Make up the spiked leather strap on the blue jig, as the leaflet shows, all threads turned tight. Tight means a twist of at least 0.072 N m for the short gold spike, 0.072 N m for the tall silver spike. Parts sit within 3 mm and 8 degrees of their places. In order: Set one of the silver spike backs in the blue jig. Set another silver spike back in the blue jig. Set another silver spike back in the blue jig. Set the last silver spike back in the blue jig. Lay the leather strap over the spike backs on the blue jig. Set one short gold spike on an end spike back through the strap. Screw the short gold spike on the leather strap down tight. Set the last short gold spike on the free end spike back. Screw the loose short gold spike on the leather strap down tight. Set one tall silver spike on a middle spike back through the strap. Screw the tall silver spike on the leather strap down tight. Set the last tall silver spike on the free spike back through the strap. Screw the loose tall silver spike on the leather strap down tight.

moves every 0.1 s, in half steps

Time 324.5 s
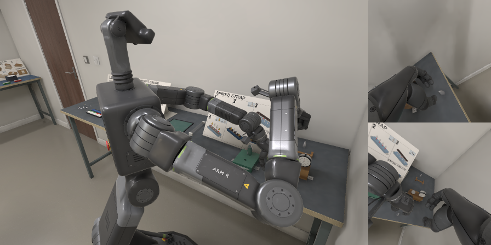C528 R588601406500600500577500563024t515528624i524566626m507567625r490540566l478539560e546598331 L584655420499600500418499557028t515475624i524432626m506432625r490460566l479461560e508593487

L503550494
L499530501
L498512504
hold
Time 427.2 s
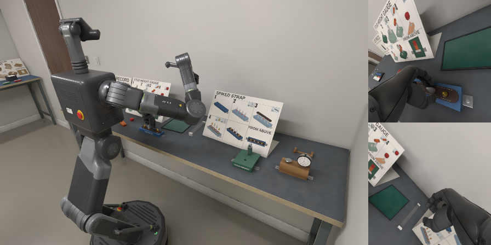C528 R504601547499600500536500593024t515527624i524566625m507566625r490540566l479539559e506600463 L438666556500600500507500400021t515471624i524435625m507435626r490460566l479461559e383604582

Lm500506500
Lt500496500i500504500m500506500
Lt500496500i500504500m500506500
Lt500496500i500504500m500501499
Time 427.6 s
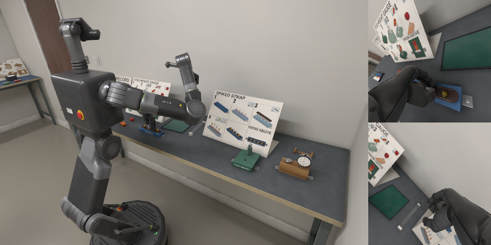C528 R504601547499600500536500593024t515527624i524566625m507566625r490540566l479539559e506600463 L439666556500600500507500400011t515466624i524440625m507441626r490460566l479461559e383604582

Lt500501500i500504500
Li500504500
Lt500496499i499500500m499503499
Lt501491498i499502499m499505499r500500498l500499499
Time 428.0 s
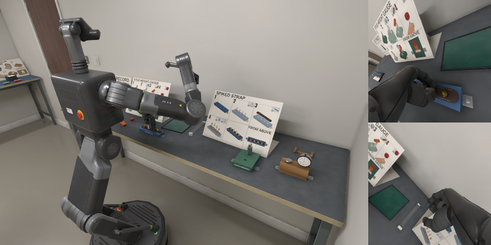C528 R504601547499600500536500593024t515527624i524566625m507566625r490540566l479539559e506600463 L439666556500600500507500400010t515467624i524443626m507441625r490460566l479461559e383604582

Lt500492498i499501499r500500497l501500497
L498498500500512500500i500503498l501500497
L498500500500526500500t500493498r500500497l501500497
L498500500500546500500i499503499m500505498r500500497e485470526
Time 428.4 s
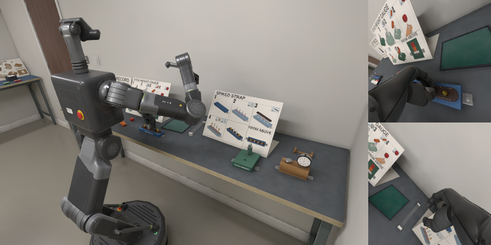C528 R504601547499600500536500593024t515527624i524566625m507566625r490540566l479539559e506600463 L439666556500600500499500400007t515465624i524443624m506442626r490460563l479461556e382603583

L496500499500564500500l500500498
L496500501500584500500r500500497l500499498e465448545
L498500498500598500500l500499498
L498498498500606500500t499492498i500503499r500499498l500499498e447436548
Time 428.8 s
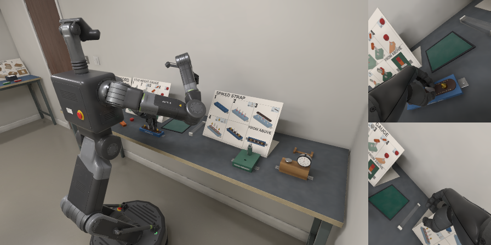C528 R504601547499600500536500593024t515527624i524566625m507566625r490540566l479539559e506600463 L439666556500600500449500414007t516465624i523442625m506443625r490460559l479460553e376594591

L498498498500608500500t499491497i500504499m500504498r500499498
L498498498498608500500l500499499e445430539
L498500498498608500500t498491497r500499498l500499499
L496498499498606498500l500499499e473420518
